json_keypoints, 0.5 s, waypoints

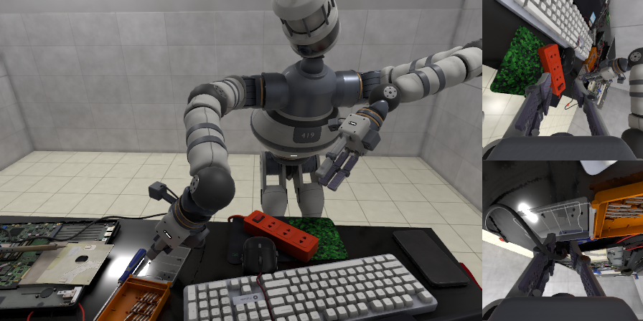R 497 -431 55, -35 -51 -79, 82 -57 0, 22. L 414 -59 151, 38 -66 -64, 32 -56 77, 38. Camera 974 -309 479, -89 9 -44, 10 99 -1
{"right": {"points": [539.2, -370.5, 149.2, 479.8, -419.4, 54.8, 514.3, -443.3, 54.7]}, "left": {"points": [367.7, 20.3, 228.2, 422.9, -75.5, 173.4, 404.4, -43.2, 128.9]}}

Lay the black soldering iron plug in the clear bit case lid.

{"right": {"points": [538.3, -368.6, 138.2, 488.6, -423.5, 43.2, 505.2, -434.9, 43.2]}, "left": {"points": [368.1, 19.3, 228.9, 422.9, -75.8, 172.5, 404.3, -42.9, 128.6]}}
